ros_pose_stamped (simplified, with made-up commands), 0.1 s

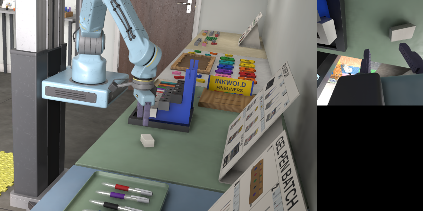R 400 -421 68, 0 0 -100, 49 -87 0, 61. Base. Camera 667 -1573 494, -17 93 -31, 97 21 9
pose: {position: {x: 0.3998, y: -0.4213, z: 0.0678}, orientation: {x: -0.968, y: -0.252, z: 0.000, w: 0.001}}
gripper: {position: 0.0608}
base: {forward: 0.0000, left: 0.0000, turn_left: 0.000}

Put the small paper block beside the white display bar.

pose: {position: {x: 0.4132, y: -0.4402, z: 0.0598}, orientation: {x: -0.967, y: -0.255, z: 0.000, w: 0.001}}
base: {forward: 0.0000, left: -0.0002, turn_left: 0.000}
